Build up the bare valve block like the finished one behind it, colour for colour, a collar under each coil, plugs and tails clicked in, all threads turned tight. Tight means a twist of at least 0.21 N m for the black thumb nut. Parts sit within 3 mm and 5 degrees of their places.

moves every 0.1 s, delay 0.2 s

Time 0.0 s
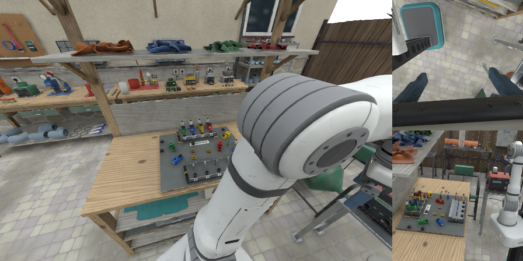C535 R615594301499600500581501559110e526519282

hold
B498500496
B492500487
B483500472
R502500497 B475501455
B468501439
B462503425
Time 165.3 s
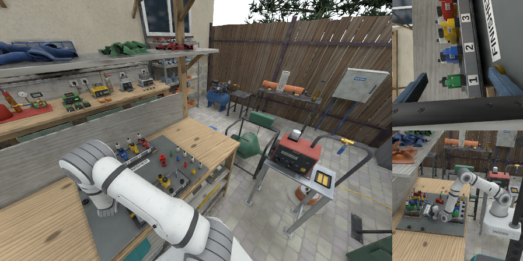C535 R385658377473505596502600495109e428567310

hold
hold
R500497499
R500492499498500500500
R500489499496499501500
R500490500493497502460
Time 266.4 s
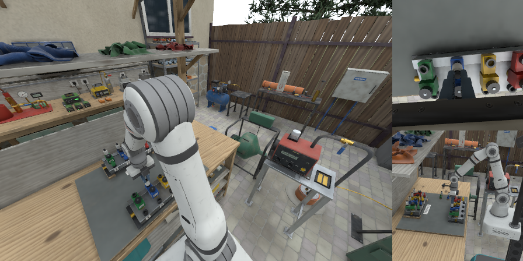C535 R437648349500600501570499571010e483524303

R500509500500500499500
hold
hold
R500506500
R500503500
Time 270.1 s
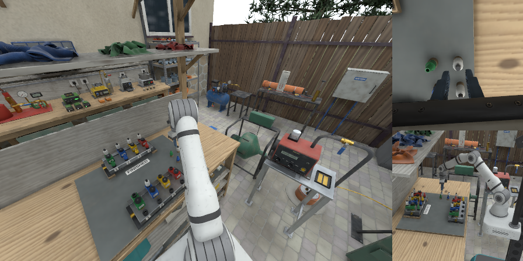C535 R467660430500600499570501572028e488554352

R500500500
R500501500
R499506500
R498511499
R498513499
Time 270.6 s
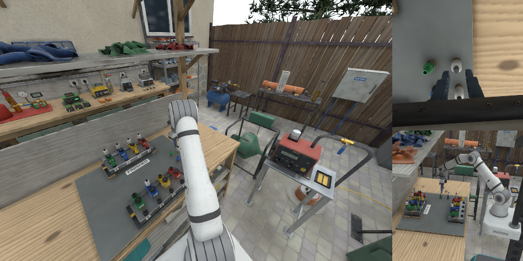C535 R467661430500600500570500572028e488555353

R499511500
R500506500
R500502500
hold
hold
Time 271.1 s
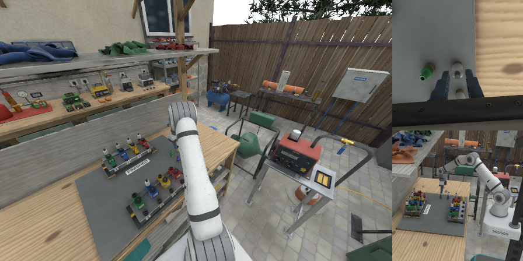C535 R466666430500600500570500572028e487557354

R500500500500500500472
hold
hold
hold
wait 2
R500495500
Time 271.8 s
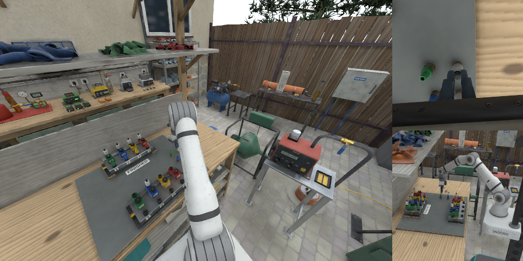C535 R466666430500600500570500572010e487557354

R500486499
R499480496
R498478490
R495478479
R492477466
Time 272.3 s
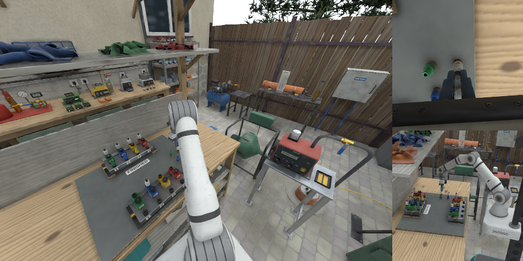C535 R466660429500600500570500572010e488553351

R489477455
R488479450
R487482449
R487484448
R487486447
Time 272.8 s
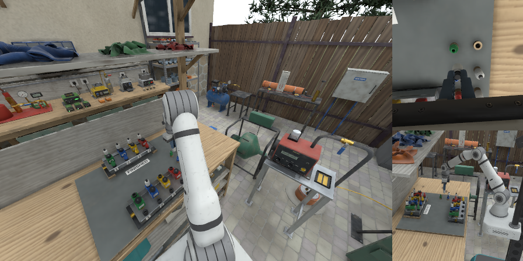C535 R462650411500600500570500572010e487540338

R487487447
R487489447
R487492446499500500500
R488496449
R489499454
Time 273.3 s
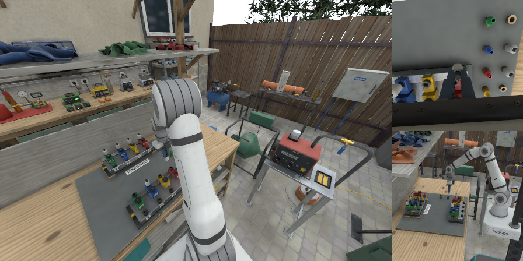C535 R455643384500600500570500572010e488528317

R491504465
R494508478
R497508490
R499504497
hold
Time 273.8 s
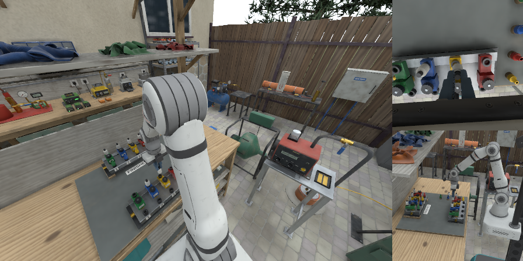C535 R450643363500600500570500572010e489523306

hold
R500504500
R500509500
R500512500
R500512500
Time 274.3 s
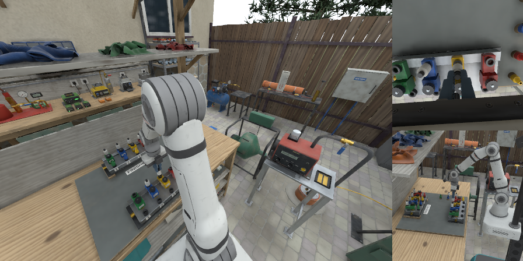C535 R449646362500600500570500572010e488524307

R500511500
R500513500
hold
R500508500
hold
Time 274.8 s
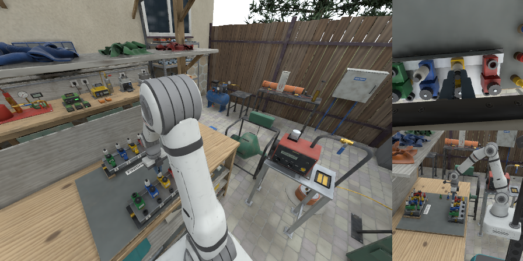C535 R449649363500600500570500572010e487525309

hold
R500505500
R500502500
R500500500
R500499500
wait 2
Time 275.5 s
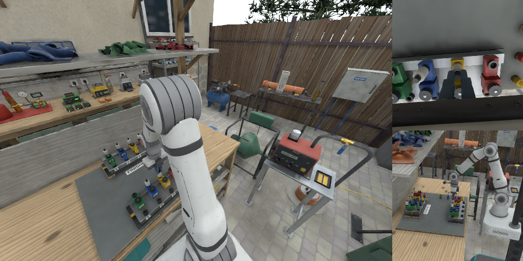C535 R449649362500600500570500572010e487525308

R500498500
R500498500500500501500
hold
hold
R500500500
hold
hold
hold
R500500500500500500510
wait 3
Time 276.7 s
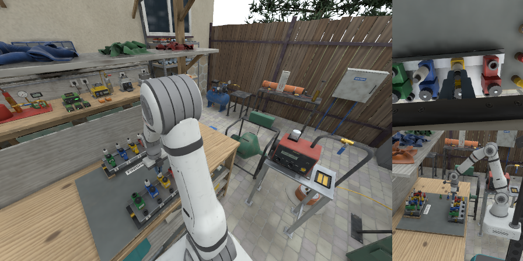C535 R449649362500600500570501572010e487525308

R500499500
R500492500
R500483500500500500508
R505480504
R511484510
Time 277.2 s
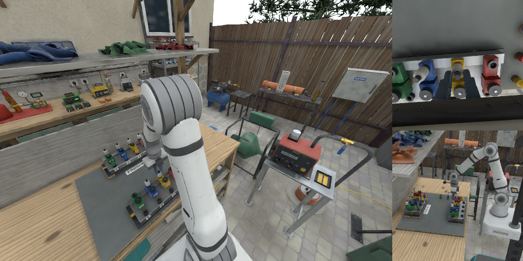C535 R449647362500600500570501572024e489524306

R521492520
R531498529
R538504536
R541508539
R541512539
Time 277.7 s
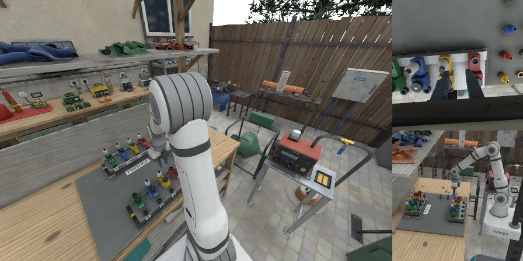C535 R459642372499600499570501572028e493524310

R541514539501500499500
R541517538
R540520538
R537523535
R533524531
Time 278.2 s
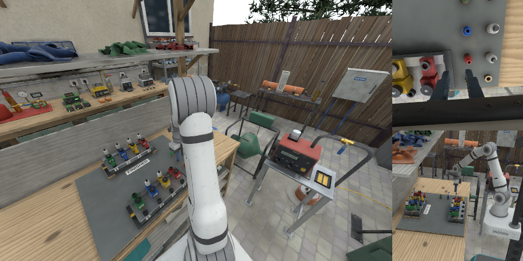C535 R481649392499600500570501572028e498530325

R523522521
R513518512
R505511505
hold
hold
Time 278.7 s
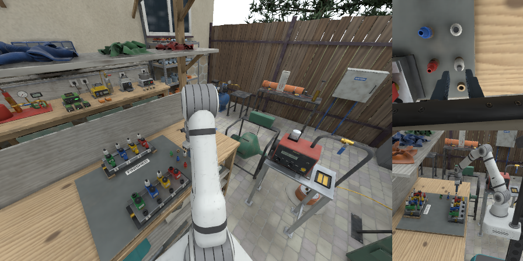C535 R493659403499600500570501572028e501536336

hold
hold
R499506500
R499512500
R499514500
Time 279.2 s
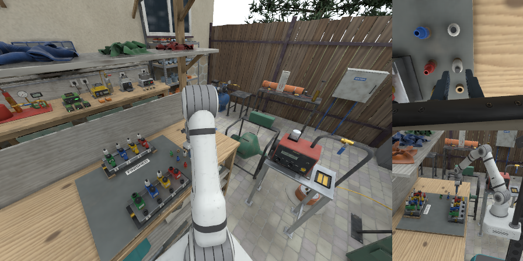C535 R493660403500600500570500572028e502537337

R500511500
R500506500
hold
hold
hold
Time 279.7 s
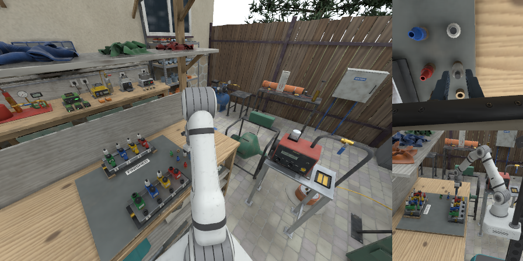C535 R493666404500600500570500572028e501539340

R500500499500500500472
hold
hold
hold
hold
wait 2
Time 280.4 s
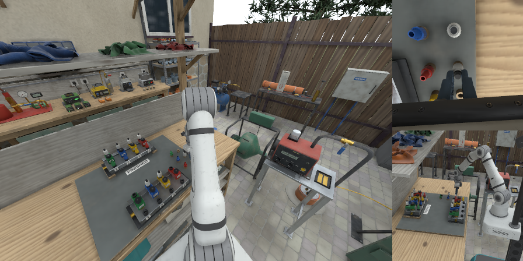C535 R493666403500600500570500572010e501539340

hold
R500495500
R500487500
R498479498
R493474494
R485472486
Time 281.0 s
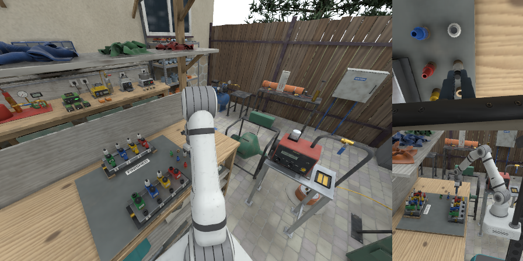C535 R493661403500600500570500572010e501537337

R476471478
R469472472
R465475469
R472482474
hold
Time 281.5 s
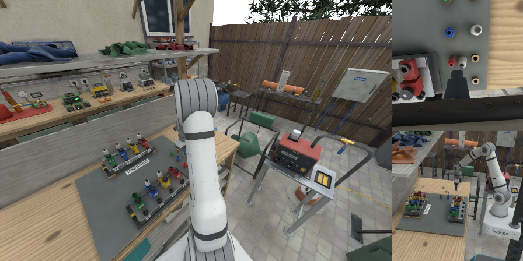C535 R480647392500600500570500572000e497529322

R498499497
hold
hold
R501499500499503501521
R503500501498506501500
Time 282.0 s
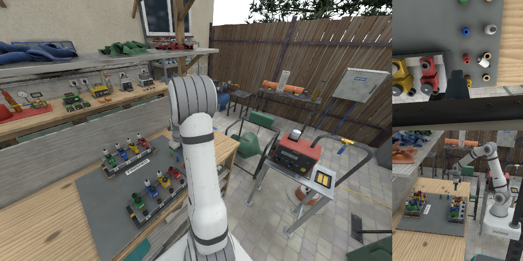C535 R476645388500600500570500572000e497527319

R506500502497510502500
R508500502496515503500
R511500503493521505500
R513501504491525506500
R514503505490528507500
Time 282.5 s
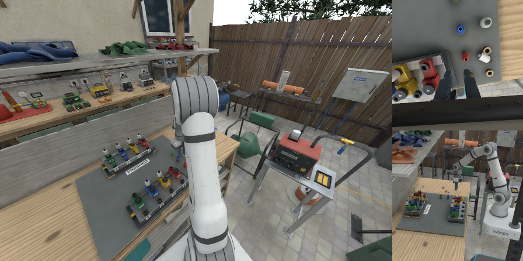C535 R480645389494600494584508554021e499528322

R515504504488530507500
R516507505486532508500
R516509506484534509500
R516511506482535510500
R516512506480535510500
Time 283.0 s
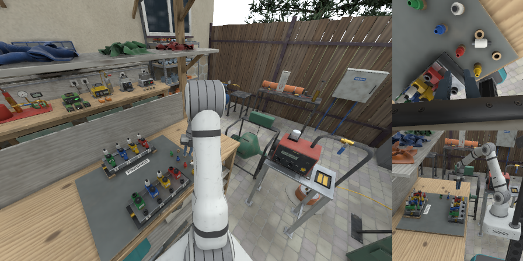C535 R487647392476595481597525505021e504532329

R515513506479534511500
R514514507479533511500
R513515506478531512500
R513515506478529512500
R511515506479526512500
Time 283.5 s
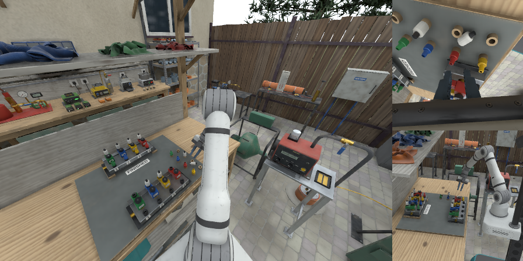C535 R495654395441576473569530434021e519544345

R509514506480523511500
R506514504482520511500
R505514504484517510500
R503513502486513508500
R500511501489509507500
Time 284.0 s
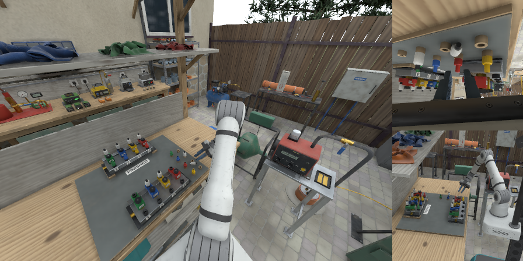C535 R499661398419555478534513407021e529555353

R499510500493506505500
R499509500496503503500
R500507500498501501500
R500504500499501500500
hold
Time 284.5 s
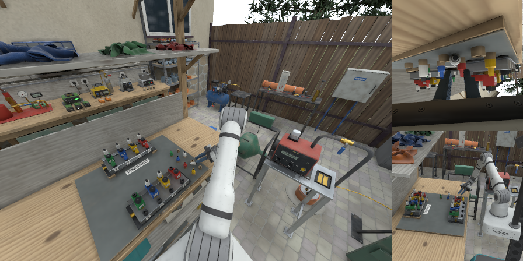C535 R499667398412544481521501402021e535565359

hold
hold
R499506501500499500500
R498512501
R499516501
R500513500
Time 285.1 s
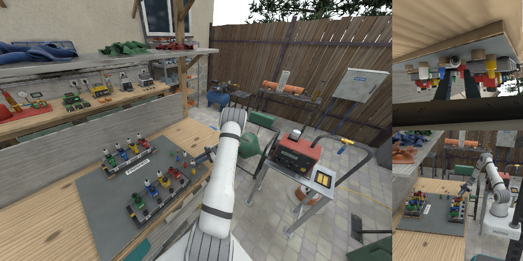C535 R499668399412544482521500402021e535566359

R500508500
hold
hold
hold
R500500499500500500479
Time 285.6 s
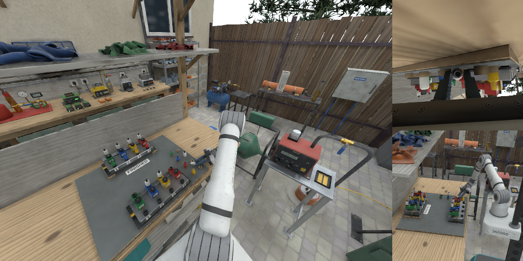C535 R499674399412544481521500402021e535570362

R500500500
hold
hold
R500499500
R500496500
R500492500501500499500
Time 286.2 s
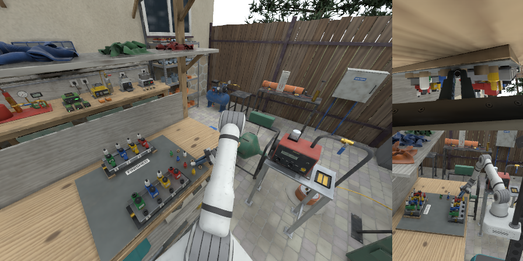C535 R499674399412544481521500402009e535570362

R500487500502500499500
R500483499502499498500
R499480498501498495500
R497479496499495491500
R493477492498492485500
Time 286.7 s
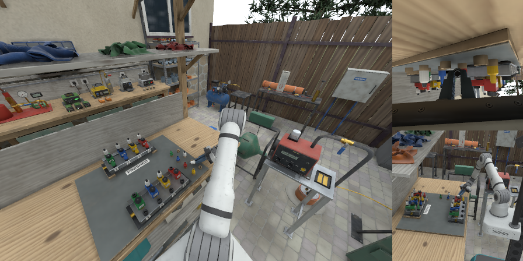C535 R499668399413547481522502402009e533563358

R489476489497490480500
R485475486497489475500
R483476484499489471500
R480476483502489468500
R479477482504489466500
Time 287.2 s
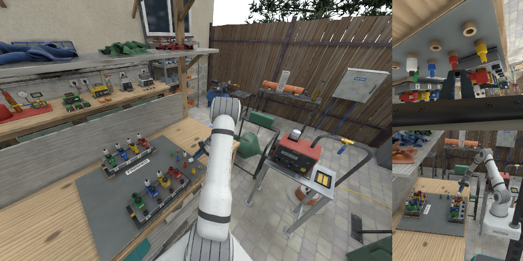C535 R494656393438571467535488407009e518546347

R477478483508489466500
R476480484512489468500
R475482484516489471500
R475485485518490473500
R475489486519490478500
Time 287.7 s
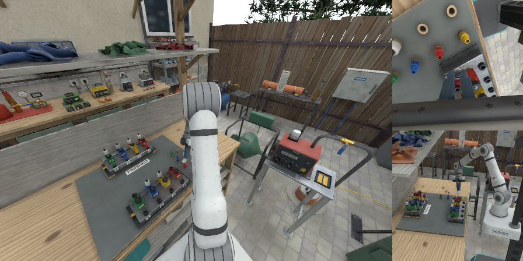C535 R482645385495596473542477412009e497531326

R475493488520490482500
R476497489519489487500
R476500490517490491500
R479503491514491494500
R483504493511492496500
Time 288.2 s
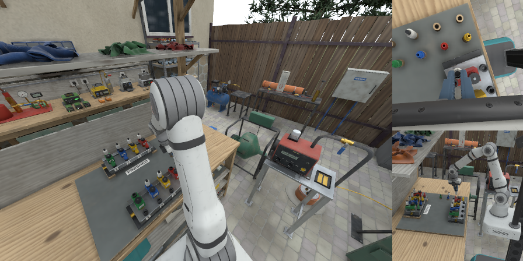C535 R470641379529595506551489415009e489526313

R489506495508494497500
R493507497504497498500
R497506499
R500504500500500499500
hold
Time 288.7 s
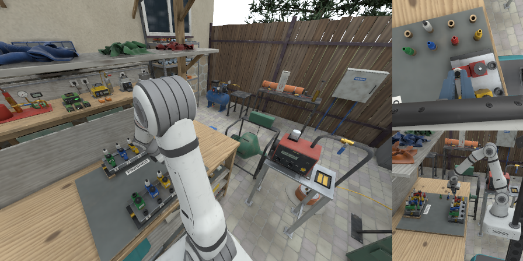C535 R462644375535590527561500421009e484526308

hold
hold
R501505500
R501509500499500499500
R502512501
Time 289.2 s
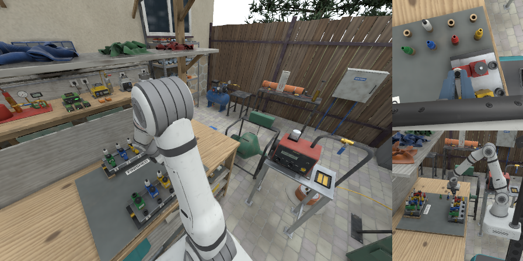C535 R462645376535590527561500421009e483526309

R501512501499500500500
R501512500
R501513500
R501510500
hold
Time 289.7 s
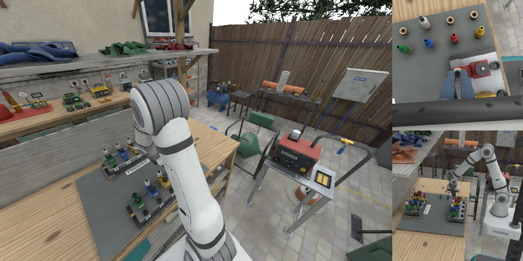C535 R462649376536589526561499421009e481528312

hold
R501506500
R500503499
R500500499
R500498499
hold
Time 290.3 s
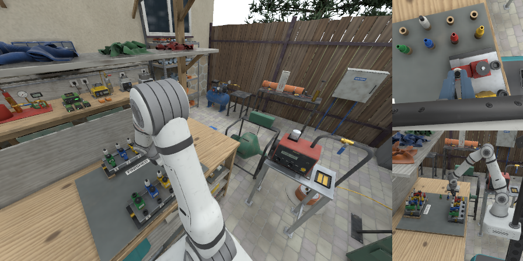C535 R462649376536589526561499421009e481528311

hold
R500500500
hold
hold
hold
R500500499500500500510
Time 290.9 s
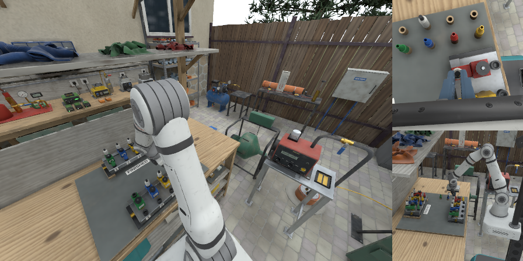C535 R462649376536590526561498421009e481528311

hold
hold
hold
R500496500
R500488500
R501482502499498500500
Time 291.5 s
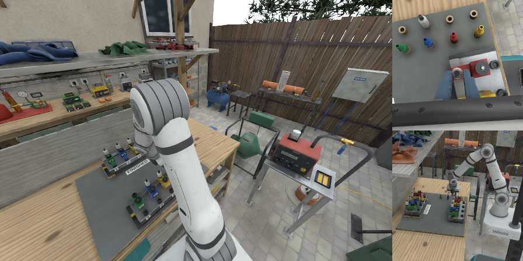C535 R462649375536590526561498421019e481527311

R503483507496493500500
R507488515492485499509
R510495524488475499500
R513500530484467500500
R516505535482461500500
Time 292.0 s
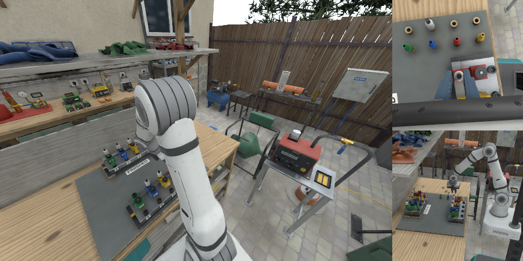C535 R464642380533592523572492432020e486526310

R516509538483458501500
R516513538484456502500
R516515537486455503500
R517518538487454504500
R517520538488455505500
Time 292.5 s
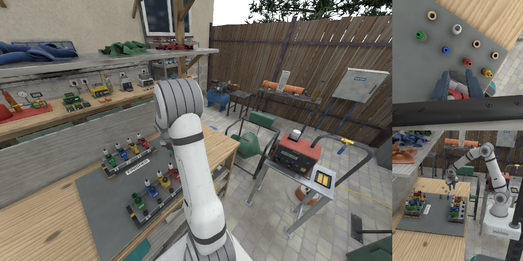C535 R472646398517598512599483500028e490531325

R516523535491458506500
R513524529493464506500
R508521519496476504500
R504516510499487502500
R501508503500495501500
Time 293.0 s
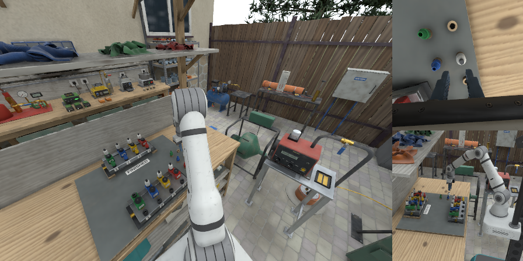C535 R480657415501600500575499567028e495543343

hold
hold
R499505499
R498511499
R498514499
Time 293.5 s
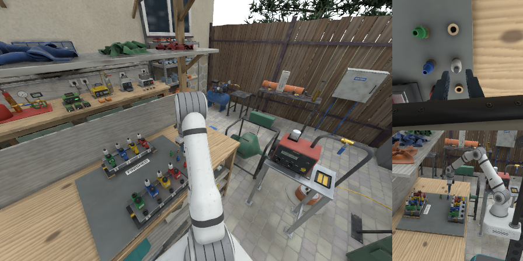C535 R480660417500600500570500572028e495545345

R499512499
hold
R500502500
hold
hold
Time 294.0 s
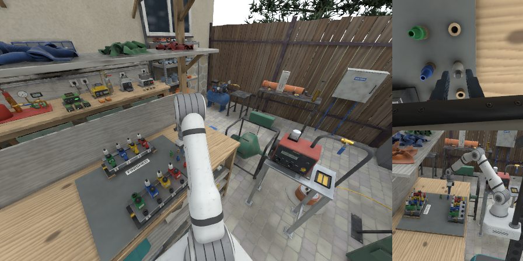C535 R480666416500600500570500572028e494547347

R500499500500500500471
hold
hold
hold
hold
hold
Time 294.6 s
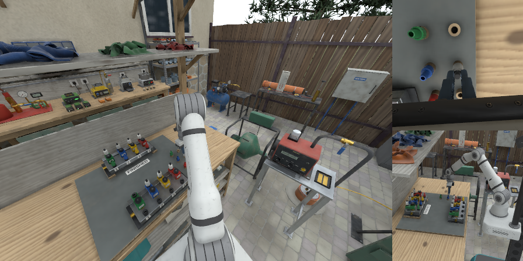C535 R480666416500600500570500572010e494547347

R500498500
R500491500
R499482499
R496475493
R491472486
R483470475
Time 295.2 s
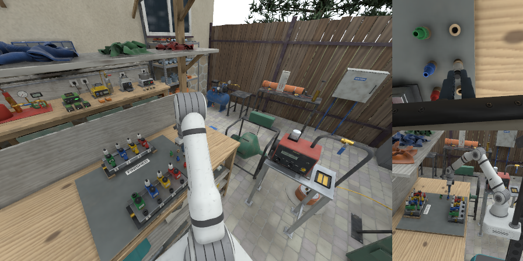C535 R479659415500600500570500572010e494544343

R477471466
R473473460
R472476458
R471478457
R470481456
